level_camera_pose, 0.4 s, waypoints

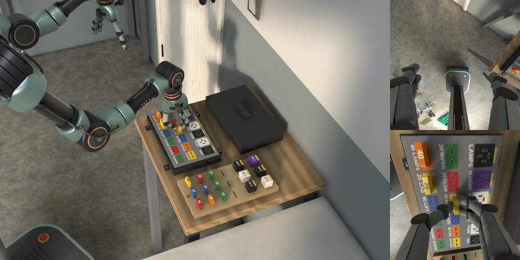R -49 1207 1220, 10 99 5, 92 -11 38, 1, tips 0 -8 144, 12 10 146, -12 10 146. L -300 1047 1511, 0 100 0, 75 0 -66, 126, tips 0 75 145, 12 -74 147, -12 -74 147. Base. Camera 1243, 1 71 70, 100 -1 0
R488802555510599505592489538001t500500500i500500500m500500500 L425762628500600500575500434126t500500500i500500500m500500500 B500500500

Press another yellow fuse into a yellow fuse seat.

R487805555508600504592491538000t500537472i500468481m500468481
